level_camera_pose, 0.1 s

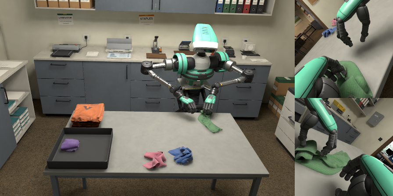R 379 953 1736, 27 94 -22, 73 -35 -58, 26, tips 15 27 124, 21 67 125, 4 67 125, -13 68 121, -27 70 110. L 505 969 1779, -8 99 -13, 50 15 85, 47, tips 15 -16 124, 21 -78 125, 4 -78 125, -13 -78 122, -28 -80 109. Base. Camera 1012, 1 44 90, 100 -3 0
R595738684527594478573465442026t500500500i500500500m500500500r500500500l500500500 L626742695492599487550515585047t500500500i500500500m500500500r500500500l500500500 B500500500

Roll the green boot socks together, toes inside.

R595738684527594478573465442025i500499500 L626741695487597479549524584042t500495500i500502500m500501500r500503500l500501501
